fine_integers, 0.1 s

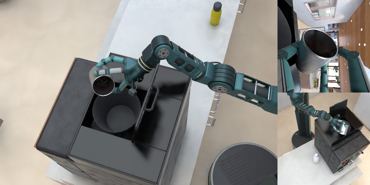R 478 629 782, 42 90 -10, 57 -17 81, 75, tips 0 -72 151, 27 16 152, -29 17 152. Camera -115 652 1828, 40 -10 -91, -44 -89 -10
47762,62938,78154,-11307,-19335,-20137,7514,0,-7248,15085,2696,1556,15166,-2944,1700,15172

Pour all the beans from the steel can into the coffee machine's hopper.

47723,62891,78219,-11302,-19324,-20148,6046,100,-4852,15279,1501,59,14565,-1943,1099,14865
